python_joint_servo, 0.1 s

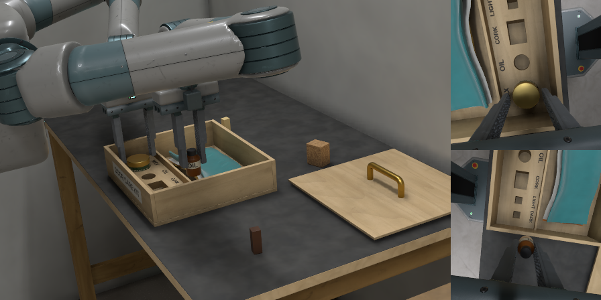R joints 101 39 -102 138 -88 80 7, 406 -149 136, 0 0 -100, 100 2 0, 30. L joints 100 31 -116 142 78 -71 23, 368 128 62, 0 0 -100, -100 -1 0, 65. Torso joints 723. Base. Camera -94 -1497 741, 36 85 -38, 90 -42 -9
right.servo_j([1.769, 0.677, -1.778, 2.415, -1.529, 1.398, 0.130])
right.gripper.move(0.030)
left.servo_j([1.739, 0.536, -2.017, 2.485, 1.366, -1.241, 0.393])
left.gripper.move(0.065)
torso.move(0.723)
base.move(0.000, 0.000, 0.000)

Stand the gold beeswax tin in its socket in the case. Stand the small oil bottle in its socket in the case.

right.servo_j([1.768, 0.667, -1.775, 2.417, -1.529, 1.398, 0.142])
right.gripper.move(0.025)
left.servo_j([1.794, 0.543, -1.987, 2.497, 1.443, -1.242, 0.376])
